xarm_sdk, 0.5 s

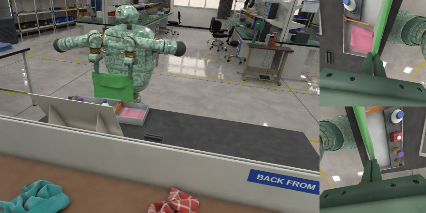R 426 -114 1050, 0 -1 -100, 100 0 0, 2. L 427 106 1052, 0 -1 -100, -100 -1 0, 7. Base. Camera 1737 468 1531, -89 -11 -45, -16 99 7
right.set_servo_cartesian([426.1, -113.8, 1050.4, 180.0, 0.5, 89.7])
right.set_gripper_position(16)
left.set_servo_cartesian([426.6, 105.7, 1052.5, -179.9, -0.3, -89.5])
left.set_gripper_position(57)
base.move(0.0, 0.0, 0.0)

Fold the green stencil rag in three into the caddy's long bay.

right.set_servo_cartesian([426.5, -113.7, 1050.2, 180.0, 0.6, 89.8])
right.set_gripper_position(0)
left.set_servo_cartesian([427.0, 106.3, 1052.2, -179.9, -0.3, -89.6])
left.set_gripper_position(37)
base.move(-7.7, -91.8, 0.5)
